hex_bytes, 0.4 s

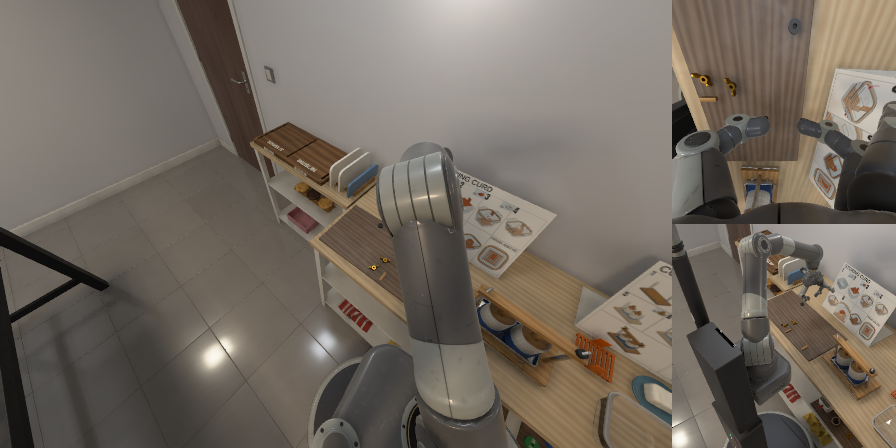R 287 678 532, 2 100 0, 68 -1 73, 33, tips 0 -29 158, 30 125 157, 0 27 160, -30 124 157. Base. Camera 836, 0 79 61, 100 0 0

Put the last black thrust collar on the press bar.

C2F87BA658007F77E5C7E800800800800800800800800800800800800800800800
